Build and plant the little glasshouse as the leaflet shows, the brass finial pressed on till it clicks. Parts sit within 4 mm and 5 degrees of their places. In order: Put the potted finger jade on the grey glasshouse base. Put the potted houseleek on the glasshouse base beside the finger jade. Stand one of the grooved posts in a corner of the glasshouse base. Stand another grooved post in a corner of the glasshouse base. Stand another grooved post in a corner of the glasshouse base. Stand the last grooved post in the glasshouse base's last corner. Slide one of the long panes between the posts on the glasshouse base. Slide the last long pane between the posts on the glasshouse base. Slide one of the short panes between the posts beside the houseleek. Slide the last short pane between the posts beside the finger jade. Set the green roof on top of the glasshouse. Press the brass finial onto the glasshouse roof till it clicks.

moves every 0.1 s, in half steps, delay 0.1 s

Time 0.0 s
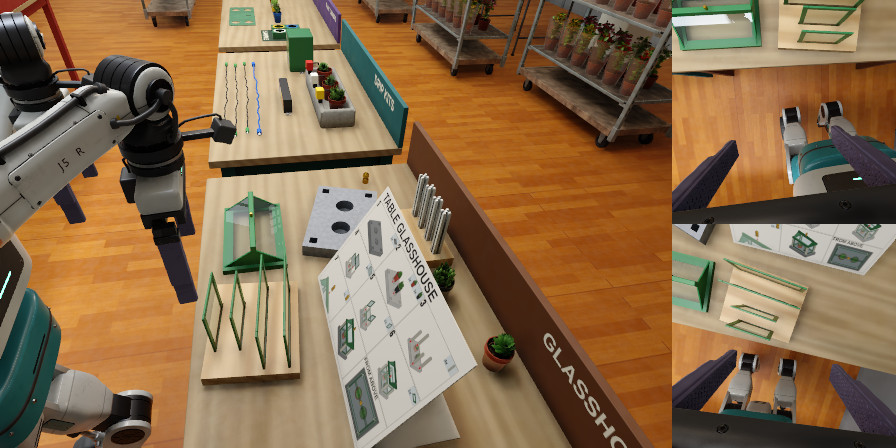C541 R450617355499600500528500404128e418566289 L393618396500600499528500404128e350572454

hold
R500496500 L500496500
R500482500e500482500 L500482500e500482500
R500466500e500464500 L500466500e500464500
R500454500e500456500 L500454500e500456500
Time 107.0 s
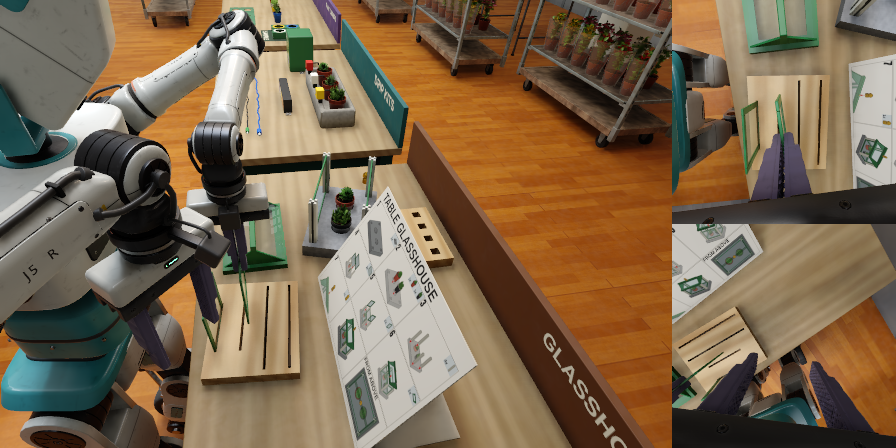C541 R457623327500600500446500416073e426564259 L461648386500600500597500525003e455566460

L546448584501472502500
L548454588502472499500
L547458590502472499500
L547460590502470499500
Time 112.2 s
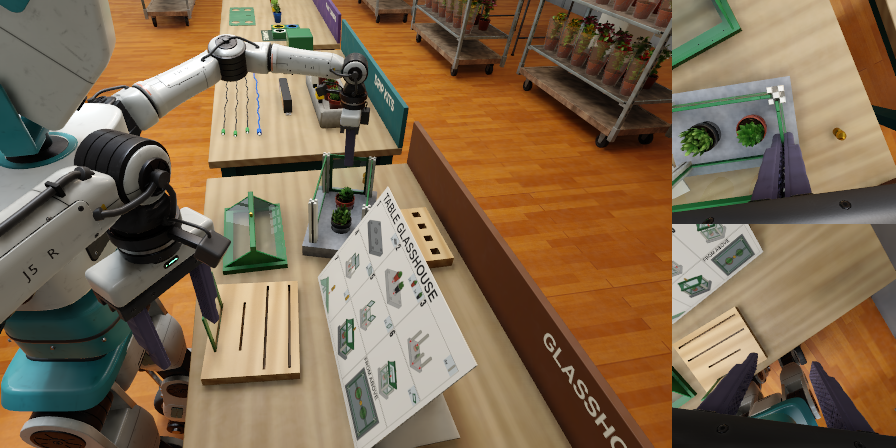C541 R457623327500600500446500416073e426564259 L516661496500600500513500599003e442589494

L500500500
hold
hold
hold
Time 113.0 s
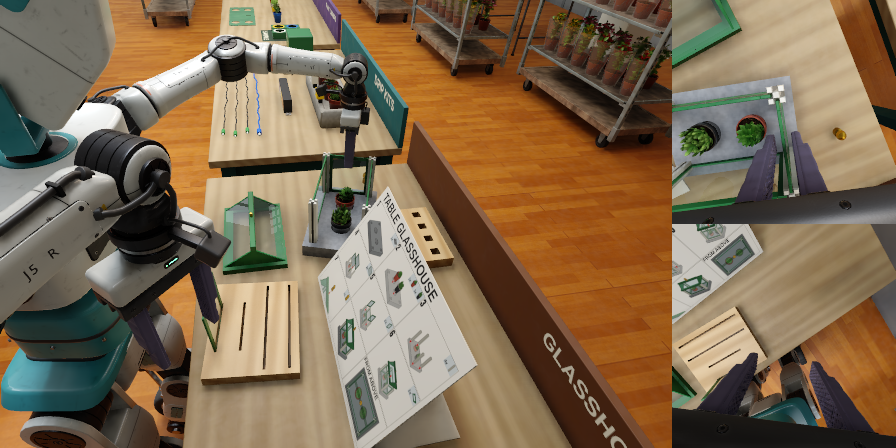C541 R457623327500600500446499416073e426564259 L516661496500600500513500599022e441589495

L499450498500502500500
L493450490500506500512
L477458465500514500500
L460468437500522500500
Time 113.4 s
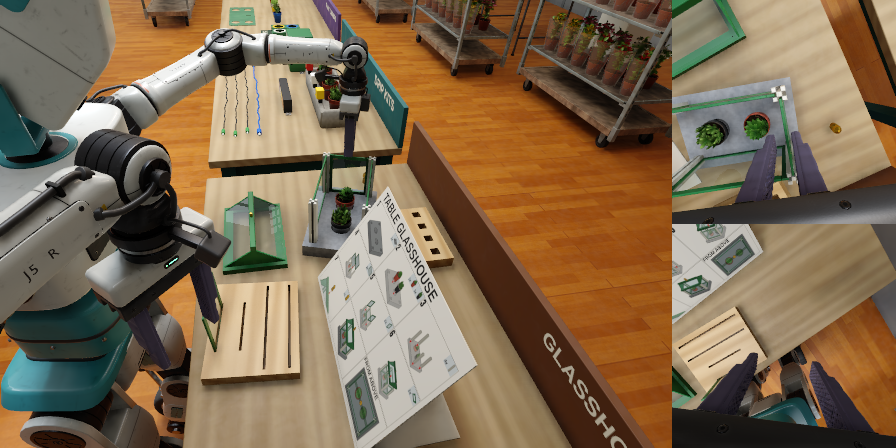C541 R457623327500600500446499416073e426564259 L515650494500600500516500599023e441586494

L449482420500526500500e465478520
L443494412499528503500e470482516
L441500409499528503500e478494514
L443502408498528501500e485498510
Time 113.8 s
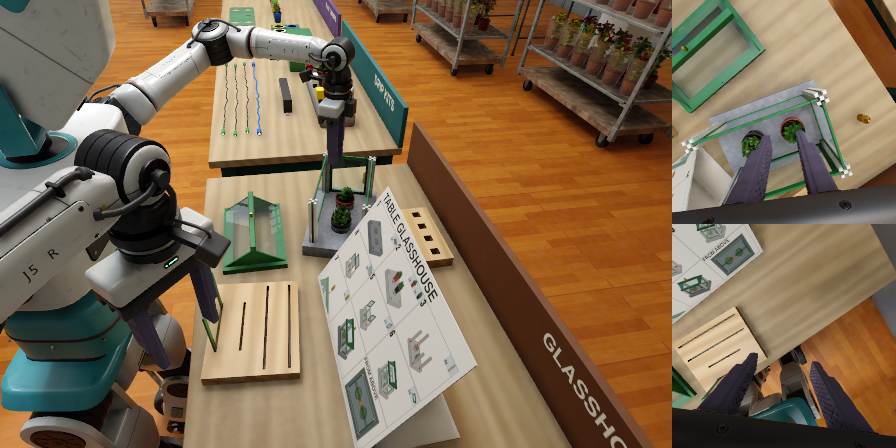C541 R456623327499600500446499416073e426564259 L504647476500600501535499593034e434582498

L442502406498530501500e491494505
L440502407498530501500
L441502409498528501500
L443502408499528503500
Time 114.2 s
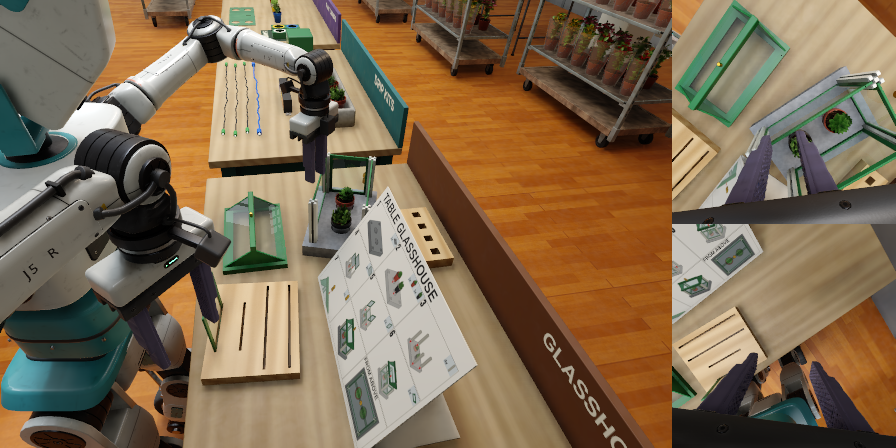C541 R457623327500600500446499416073e426564259 L492647456501600501555499583034e431581500

L443502408499530503500
L442502406498530501500e519482476
L443502408496528502500e523478470
L441502409498528501500e529478465
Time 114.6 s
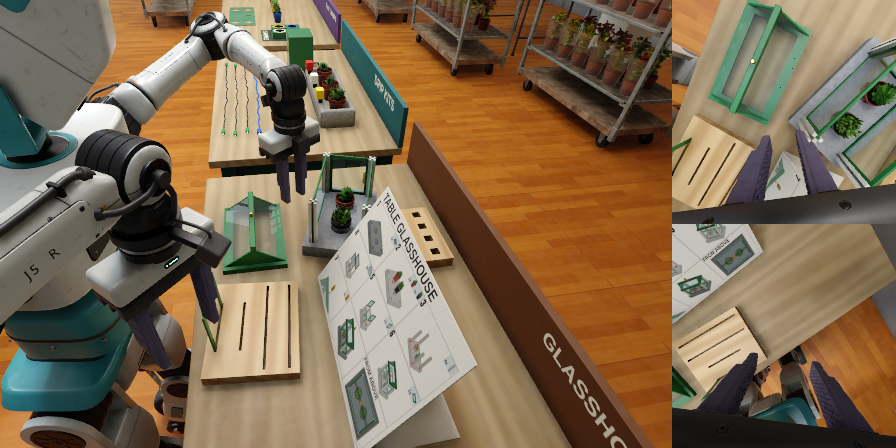C541 R457623327499600500446499416073e426564259 L480648436501600501572499569034e434578496

L441502409498528501500e532478458
L443500408498530501500
L443500408499530503500
L443502408499528503500
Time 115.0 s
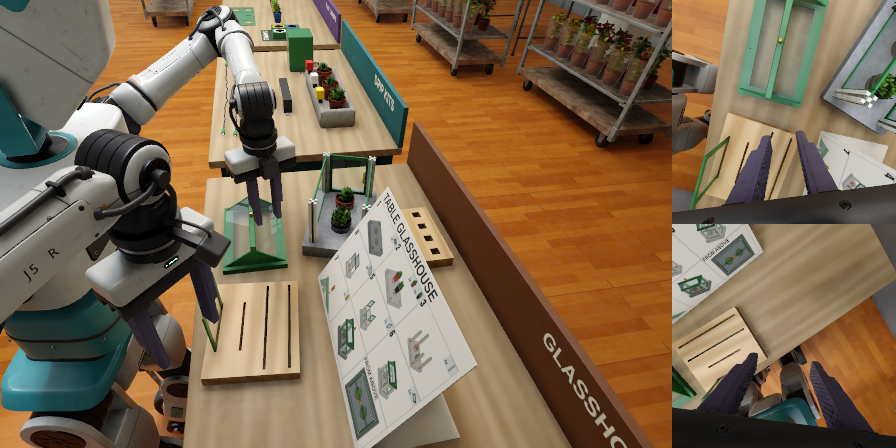C541 R456623327500600500446499416073e426564259 L468648416500600501586499552034e442572487

L443504408498528501500
L444504410498528501500e533478422
L442508411498530501500e530480414
L443514412498530501500e530488410
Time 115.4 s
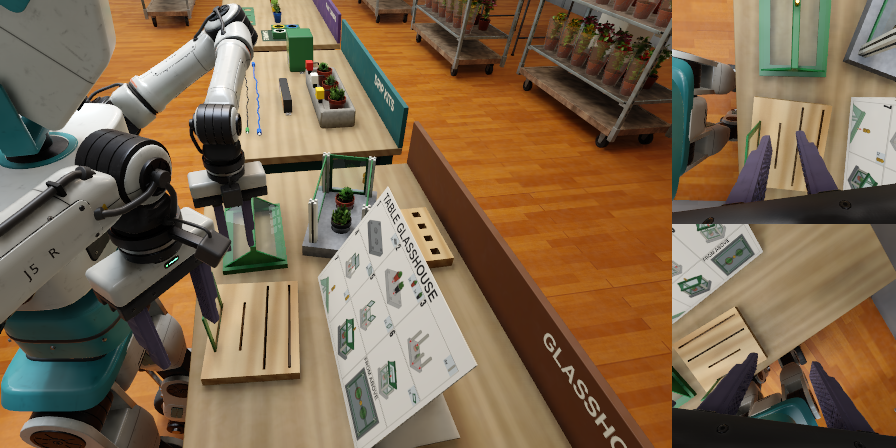C541 R457623327500600500446499416073e426564259 L456649396500600501595500532034e451568471

L448526419498526501500e529498413
L459536431498522501500
L472538456498518501500
L487532480498514501500
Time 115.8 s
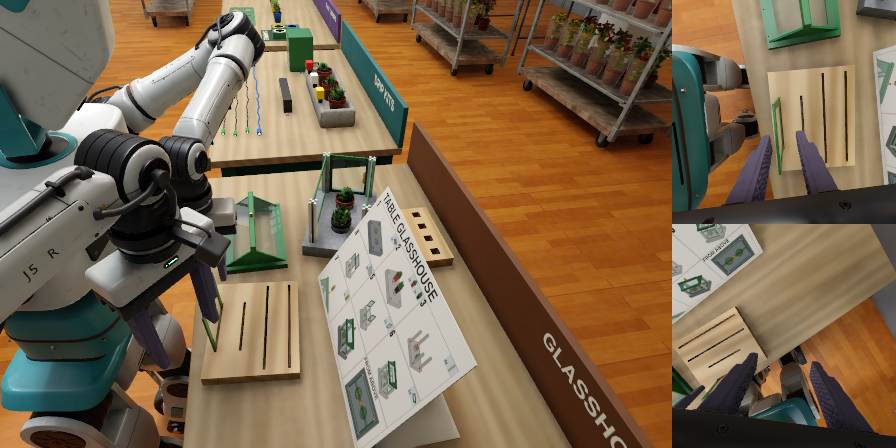C541 R457623327500600500446499416073e426564259 L446655379500600501599500514034e457566451

L496520493
hold
hold
hold
L501514502
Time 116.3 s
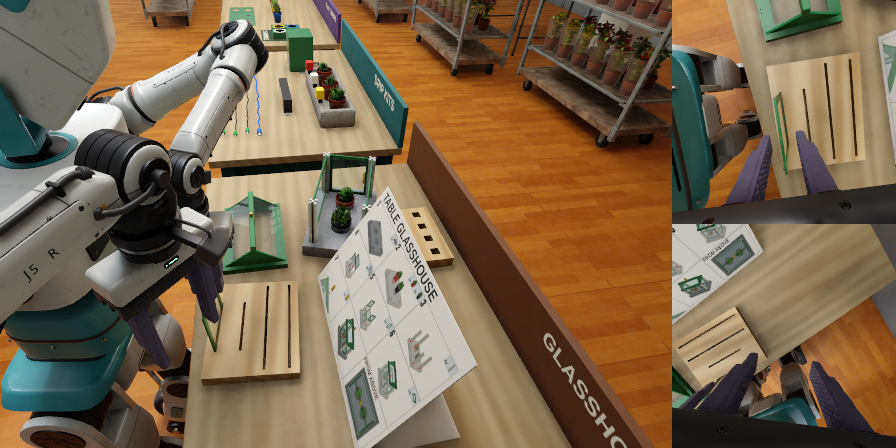C541 R457623327500600500446499416073e426564259 L445658377500600501600500509034e459569447

L503530501497500499500
L502538499
L500536500
L498530501
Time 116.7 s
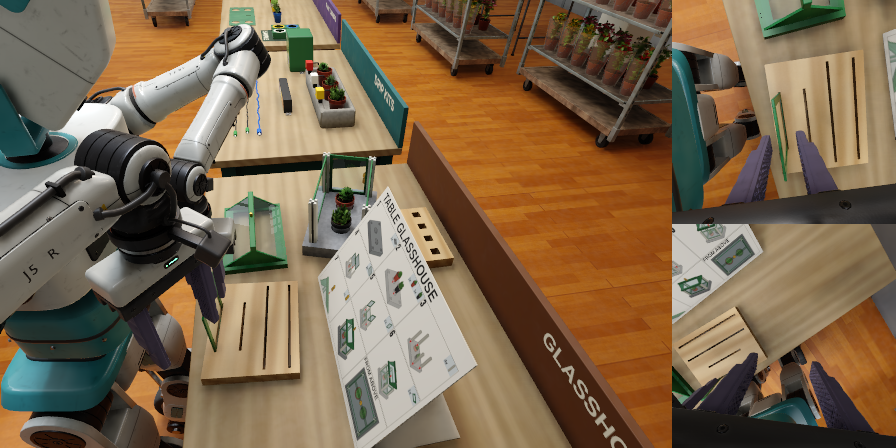C541 R457623327500600500446500416073e426564259 L446664377500600499600500509034e460571447

L500524500
L500514500
hold
hold
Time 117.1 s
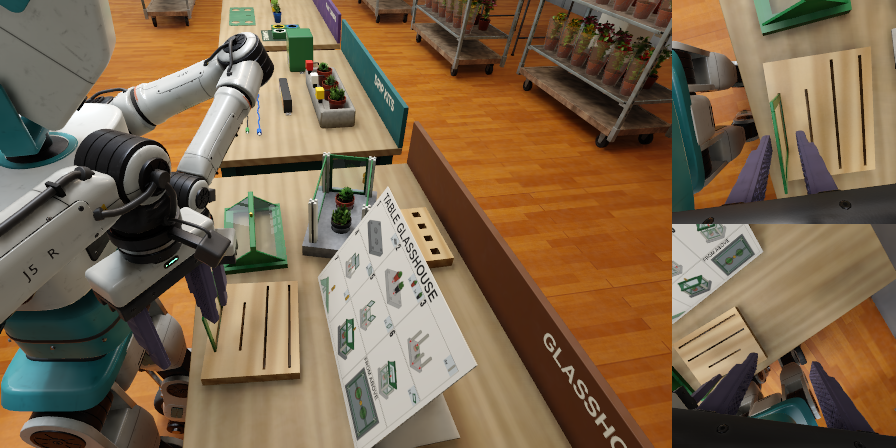C541 R457623327500600500446500416073e426564259 L446669377500600499600500509034e462574446

L500500500500500500466
hold
hold
hold
hold
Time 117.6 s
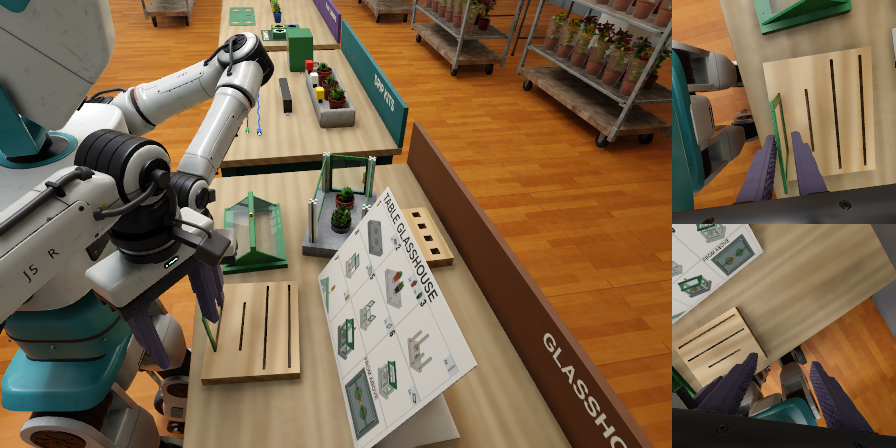C541 R457623327500600500446500416073e426564259 L446669377500600499600500509011e462574446

hold
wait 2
L500484500
L501468502
L504458503500496500500
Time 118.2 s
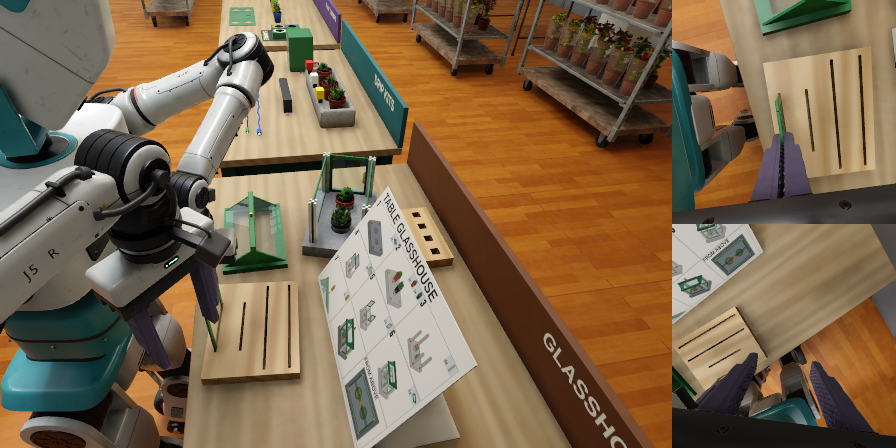C541 R457623327500600500446499416073e426564259 L445668377500600499600500509003e461573446

L509454509500490500500
L526452525500478500500e480472540
L546450544502468499500
L558454555502464499500
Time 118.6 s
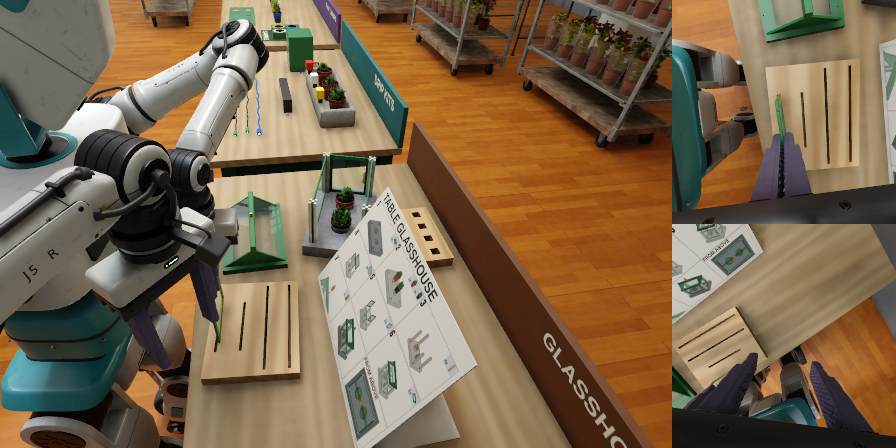C541 R457623327500600500446500416073e426564259 L448658380500600499598500518003e458568452

L564460561500464500500
L565464563500464500500
L565464563502462499500
L565464561502462499500
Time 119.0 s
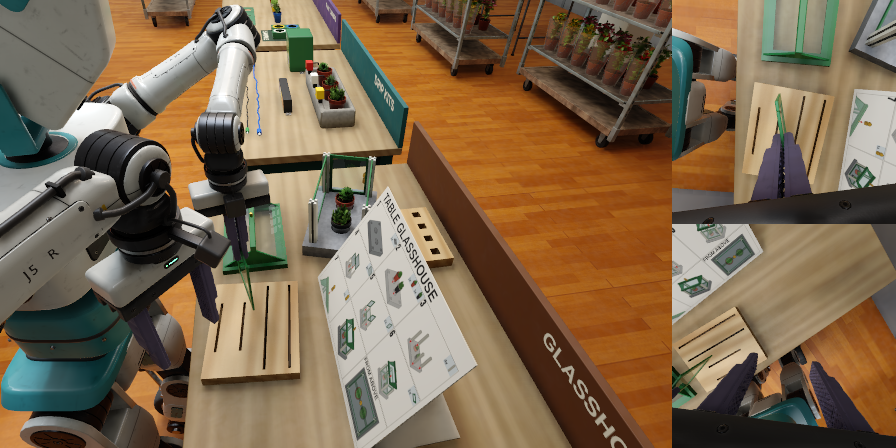C541 R457623327500600500446500416073e426564259 L461649393500600499590501544003e452567467

L565464561502462499500
L565466563502464499500
L565464563502464499500
L566464562502462499500e480494522
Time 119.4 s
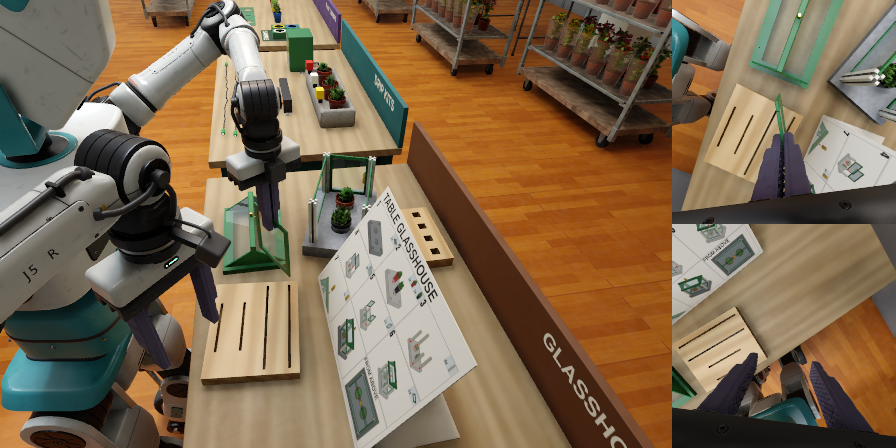C541 R457623327500600500446500416073e426564259 L475641407500600499574500567003e447567477

L566466562502462499500e483494516
L565464561502464499500e489498513
L564464561499464498500e493498508
L564466561501462497500
